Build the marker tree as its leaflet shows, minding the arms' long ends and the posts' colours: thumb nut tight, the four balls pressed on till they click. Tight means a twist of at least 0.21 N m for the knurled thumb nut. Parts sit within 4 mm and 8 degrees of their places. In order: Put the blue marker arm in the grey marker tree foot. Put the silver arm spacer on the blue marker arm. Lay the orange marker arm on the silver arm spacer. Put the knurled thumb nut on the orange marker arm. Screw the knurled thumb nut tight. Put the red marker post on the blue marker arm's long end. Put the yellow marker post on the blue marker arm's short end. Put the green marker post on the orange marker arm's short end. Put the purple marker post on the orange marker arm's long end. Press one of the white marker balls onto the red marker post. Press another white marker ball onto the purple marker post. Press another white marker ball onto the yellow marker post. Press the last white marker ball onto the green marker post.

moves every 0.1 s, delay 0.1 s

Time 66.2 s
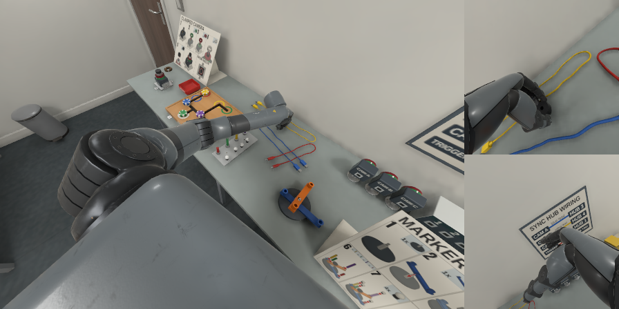C558 R623535280483545588598513512096t517487622i529606623m506607625r482607621e609573170 L567653394500600500422500437026t517478624i525435625m506435625r487460566e474594329 E537557

Lt502481495i500506498m500505497r500500497
Lt502482496i499508498m500507498
Lt501482496i499510497m500509497r500500497
Lt501483496r500500497
hold
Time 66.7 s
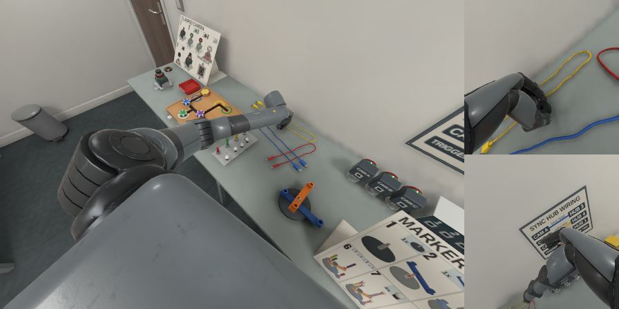C558 R623535280483545588598513512096t517487622i529606623m506607625r482607621e609573170 L567653394500600500422500437023t517475623i525435625m506435624r487459563e474594329 E537557

L500498500r500500497
L500489500
L499478498499501499500
L499472489499503499500r500499498
L499472477500506500500
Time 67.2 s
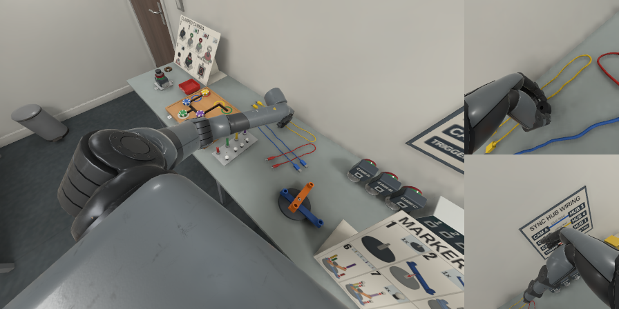C558 R623535280483545588598513512096t517487622i529606623m506607625r482607621e608573170 L567649394500600499422500438023t517475623i525435625m506435624r487459559e472593330 E537557

L499479463500507500500
L498487453500508501500r500499498e476506497
L498491449500508501500
L498491447499508500500
L498492447499507500500
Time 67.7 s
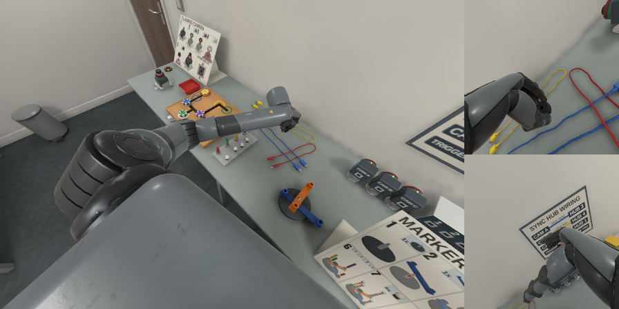C558 R623535280483545588598513512096t517487622i529606623m506607625r482607621e609572170 L566638374500600501415500448023t517475623i525435625m506435624r487458557e461596330 E537557

L498492448499507500500
L499491448499508500500
L499491448500508501500
L498492448500507501500
L498492448499507500500
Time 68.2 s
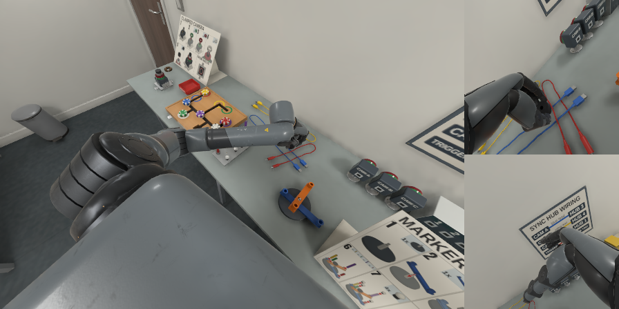C558 R623535280483545588598513512096t517487622i529606623m506607625r482607621e609572170 L565633346501600501408501460023t517475623i525435625m506435624r486458556e454600325 E537557

L498491448499508500500
L498491449500508501500
L498491448500507501500
L499490448499507500500
L499490448499508500500e507504495
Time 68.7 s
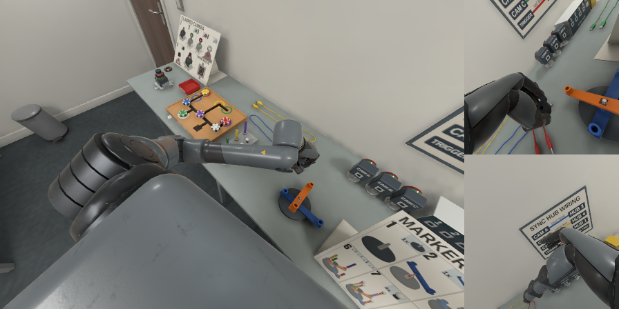C558 R623535280483545588598513512096t517487622i529606623m506607625r482607621e609572170 L564628316500600501404501474023t517475623i525435625m506435624r486458556e454605320 E537557

L498492449500508500500e509504496
L498500457500507500500
L498509466500507500500
L500516481500505500500
L500519493499503500500
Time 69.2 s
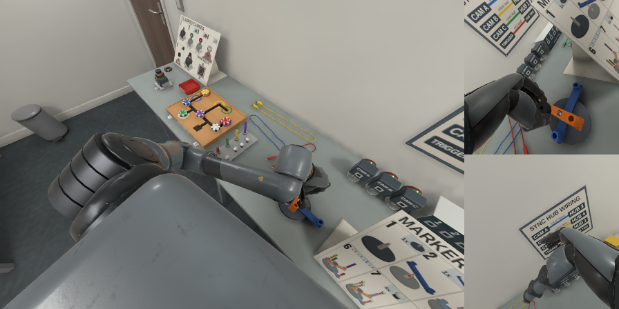C558 R623535280483545588598513512096t517487622i529606623m506607625r482607621e609572171 L563627294501600501401501486023t517475623i525435625m506435624r486458556e457607317 E537557

L499513500
L499505501
hold
hold
hold
L500501500
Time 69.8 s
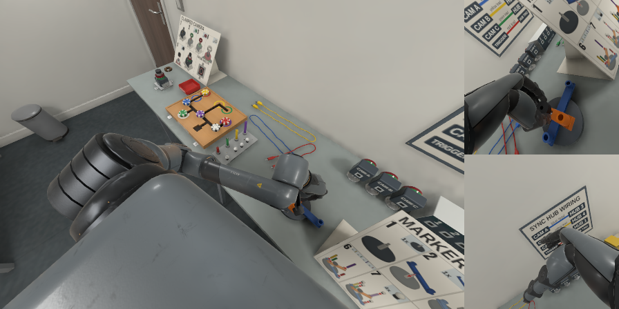C558 R623535280483545588598513512096t517487622i529606623m506607625r482607621e609572170 L563633292501600500401501488023t517475623i525435625m506435624r486458556e455608316 E537557

L500503500
L500504500
L500504500
L499505500
L499505500
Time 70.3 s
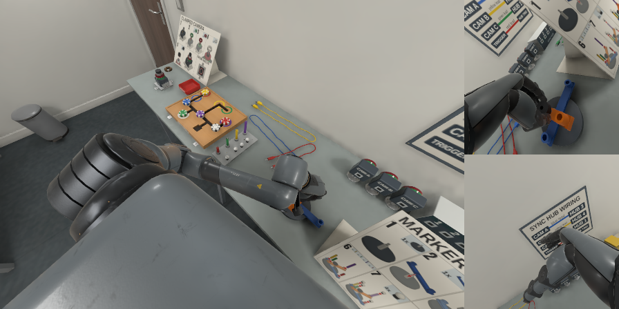C558 R623535280483545588598513512096t517487622i529606623m506607625r482607621e609572170 L563634292501600500401501488023t517475623i525435625m506435624r486458556e455608316 E537557

L500505500
L500504500
L500504500
L500504500
hold
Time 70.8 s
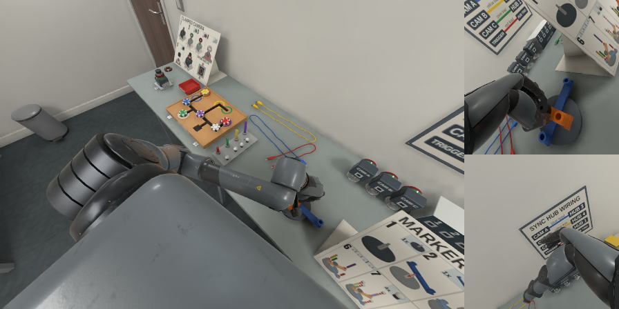C558 R623535280483545588598513512096t517487622i529606623m506607625r482607621e609572170 L563637292501600500401501488023t517475623i525435625m506435624r486458556e454609315 E537557

hold
L500501500
L500501500500502500500
L500501500500518500500
L500501500501537500500
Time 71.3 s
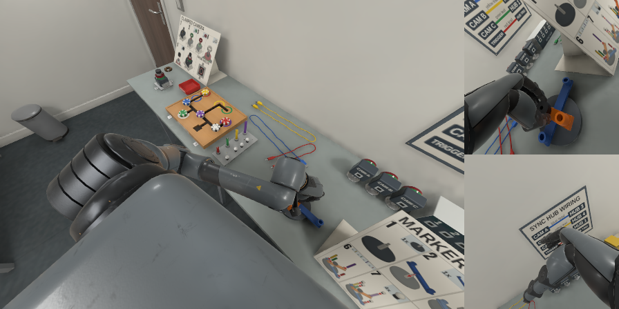C558 R623535280483545588598512512096t517487622i529606623m506607625r482607621e609572171 L563637292501600500400501493023t517475623i525435624m506435624r486458556e454609315 E537557

R500500501 L499501500500547500500
L500501501500549501500
L500501501500549501500e524466529
L500501501500549501500
L500501501500550501500
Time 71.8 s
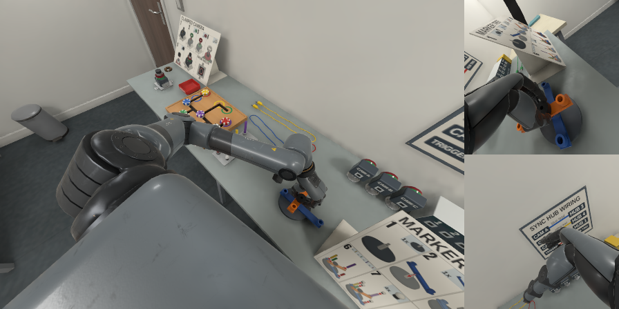C558 R623535280483545588598512512096t517487622i529606623m506607625r482607621e609572170 L563637292501600501430500572023t517475623i525435624m506436624r486458556e460592333 E537557

L500501501500550500500
L500501501500550501500
L500501501500550501500
L500501500500550501500
L500500500501550501500
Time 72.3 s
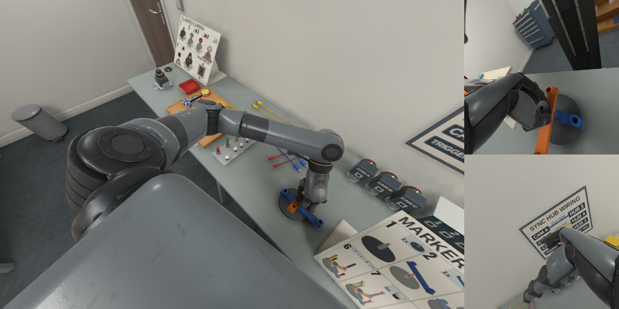C558 R623535280483545588598512512096t517487622i529606623m506607625r482607621e609572170 L562637292501600500515499599023t517475623i525435624m506436624r486458556e481583336 E537557

L500500500501550501500
L500501500501550501500e539482487
L500500500501550500500e541467490
L500500500501550500500e538458491
L500500500501549501500e534458488
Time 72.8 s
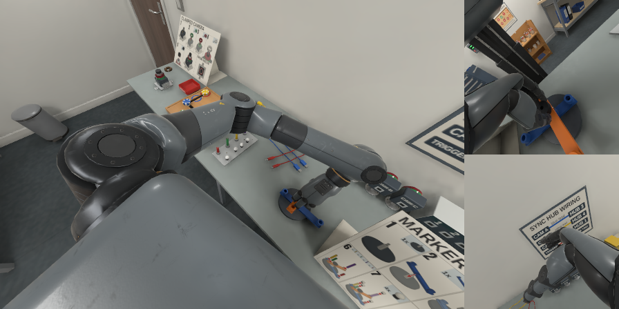C558 R623535280483545588598512512096t517487622i529606623m506607625r482607621e609572170 L562637292501600500588499548023t517475623i525435624m506436624r486458556e503573330 E537557

L501500500501548501500e531458485
L500500501501531500500e519471490
L500500500501513500500
hold
hold
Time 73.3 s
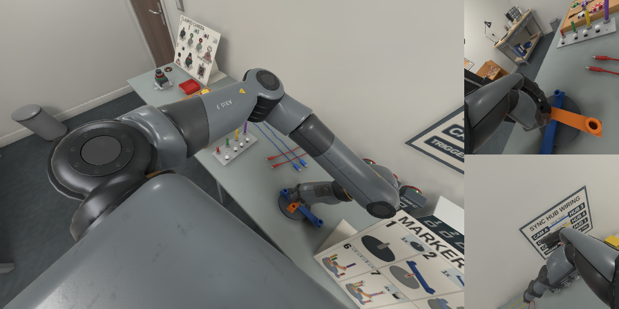C558 R623535280483545588598513512096t517487622i529606623m506607625r482607621e609572171 L562637292501600501600499494023t517475623i525435624m506436624r486458556e515556325 E537557

L500500500t500486496i499508498m500506498
L500500500500499500500t500494499i500503499m500503499
Lt500501500i500499500m500499500
Lt500501500i500499500m500499500
L500500500500499500500t500502500i500498500m500498500
L500500500500496500500t500502500i500498500m500498500
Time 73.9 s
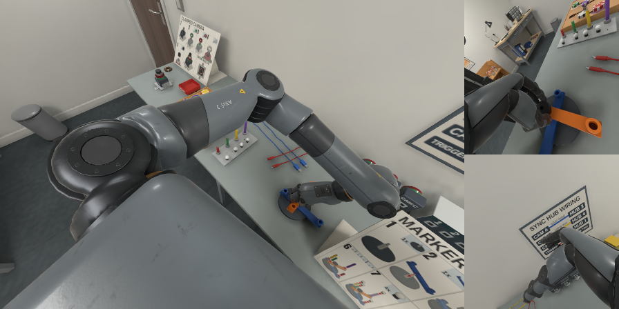C558 R623535280483545588598513512096t517487622i529606623m506607625r482607621e609572170 L562637292501600500600499495026t517477624i525434625m506434624r486458556e515556325 E537557

L500500500500479499500t500505500i501494500m500494500r500500501
L500500500499461499500t500504500m500493500r500501505e487504512
L499500501499452500500t500501500m500495500r500503506
L499500500499449500500r500502507
L499500500499449500500r500501506e469503522
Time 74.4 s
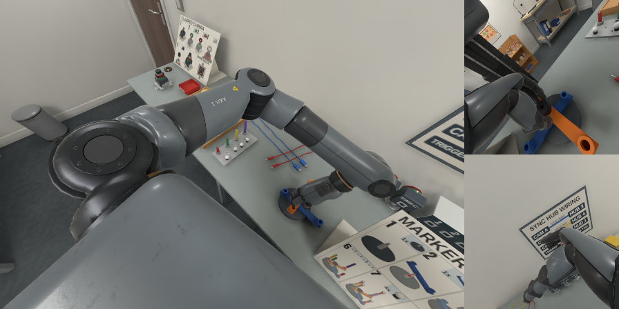C558 R623535280483545588598513512096t517487622i529606623m506607625r482607621e609572171 L562637292501600501590499543037t517481623i526428625m506427624r487459560e510558329 E537557

L500500500499449499500
L500500500499448499500e460498523
L500500500499448499500
L500500500499448499500r500500501e459492518
L500499500499450499500
